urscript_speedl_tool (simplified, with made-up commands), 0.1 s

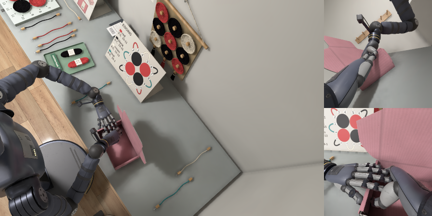R -85 1333 327, -21 84 51, 92 0 39, 58, tips 12 11 124, 21 84 125, 4 84 125, -13 85 122, -28 87 109. L -108 1364 355, 36 72 -59, -31 69 65, 27, tips 56 -105 72, 28 -142 97, 4 -154 102, -18 -146 95, -40 -124 84. Camera 2169, 16 93 34, 99 -17 0

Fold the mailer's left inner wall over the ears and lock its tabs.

right: speedl(in_tool([-0.008, 0.004, 0.001, 0.01, 0.17, 0.00]), a=5)
right: rq_move(95)
right: set_thumb([0.000, 0.000, 0.000])
right: set_index([0.000, 0.000, 0.000])
right: set_middle([0.000, 0.000, 0.000])
right: set_ring([0.000, 0.000, 0.000])
right: set_little([0.000, 0.000, 0.000])
left: speedl(in_tool([0.005, 0.023, 0.005, -0.17, 0.01, -0.01]), a=5)
left: rq_move(190)
left: set_thumb([0.000, 0.000, 0.000])
left: set_index([0.000, 0.000, 0.000])
left: set_middle([0.000, 0.000, 0.000])
left: set_ring([0.000, 0.000, 0.000])
left: set_little([0.000, 0.000, 0.000])
